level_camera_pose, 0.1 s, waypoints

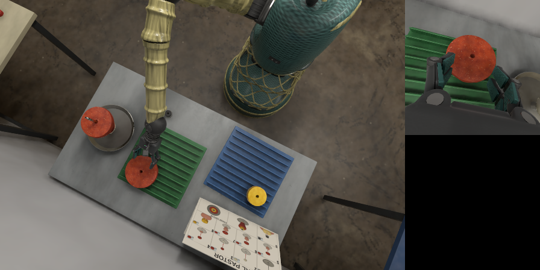R -276 1112 35, -35 74 -57, -86 0 52, 80. Base. Camera 1229, -1 99 13, 100 1 0
R431778259465574443414500552080 B500500500

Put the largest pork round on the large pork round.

R425780249465574442414499552080
